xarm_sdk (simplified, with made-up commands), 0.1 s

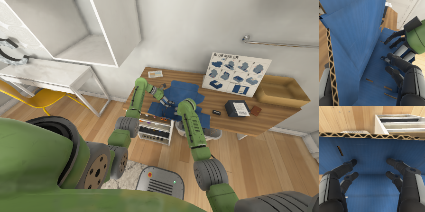R 565 -77 25, 42 1 -91, 0 100 1, 68, tips 18 -42 147, 18 42 147, -18 43 147, -18 -43 147. L 620 29 95, 15 -78 -61, -96 -27 11, 64, tips 18 43 147, 18 -37 147, -18 -43 146, -18 42 147. Base. Camera 101 -31 722, 57 17 -80, 24 -97 -3
right.set_servo_cartesian([564.6, -76.5, 25.5, 179.3, 24.5, 179.9])
right.set_gripper_position(459)
right.move_thumb(18.2, -41.9, 146.8)
right.move_index(18.4, 42.1, 146.8)
right.move_middle(-18.4, 42.9, 146.7)
right.move_ring(-18.4, -43.0, 146.8)
left.set_servo_cartesian([619.7, 28.7, 94.5, 170.0, -51.5, -66.6])
left.set_gripper_position(429)
left.move_thumb(18.2, 42.7, 146.9)
left.move_index(18.4, -37.0, 146.6)
left.move_middle(-18.4, -42.9, 146.5)
left.move_ring(-18.4, 42.5, 146.5)
base.move(0.0, 0.0, 0.0)

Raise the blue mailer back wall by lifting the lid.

right.set_servo_cartesian([560.9, -75.7, 8.3, 180.3, 24.1, 181.1])
right.set_gripper_position(532)
right.move_thumb(18.2, -40.5, 147.1)
right.move_index(18.4, 53.8, 147.8)
right.move_middle(-18.4, 43.2, 146.7)
right.move_ring(-18.4, -43.3, 146.8)
left.set_servo_cartesian([597.5, 33.1, 95.9, 165.6, -50.6, -67.1])
left.set_gripper_position(434)
left.move_thumb(18.2, 42.0, 146.4)
left.move_index(18.4, -38.0, 146.6)
left.move_middle(-18.4, -39.5, 146.6)
left.move_ring(-18.4, 42.3, 146.5)
base.move(-0.2, 0.2, 0.0)
